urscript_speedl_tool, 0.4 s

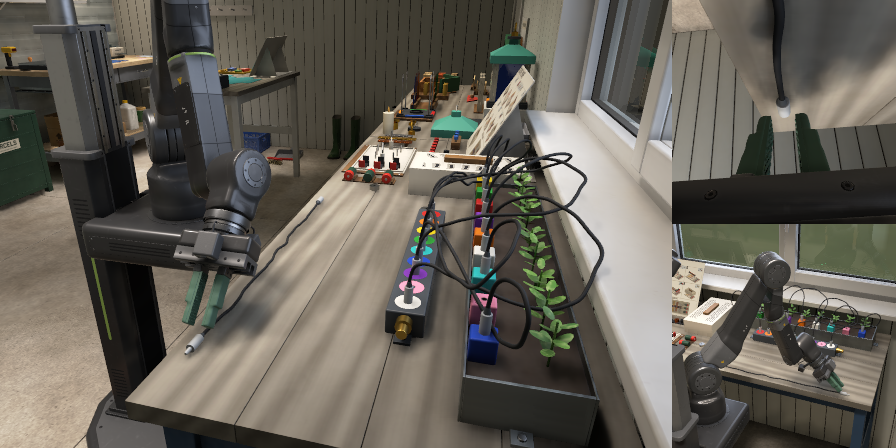R -192 392 588, -19 71 -68, 96 0 -27, 19. Base. Camera 1278, 0 39 92, 100 1 0

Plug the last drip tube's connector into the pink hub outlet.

speedl(in_tool([0.014, 0.000, 0.050, 0.00, 0.00, 0.00]), a=5)
rq_move(210)
set_base([0.000, 0.000, 0.000])
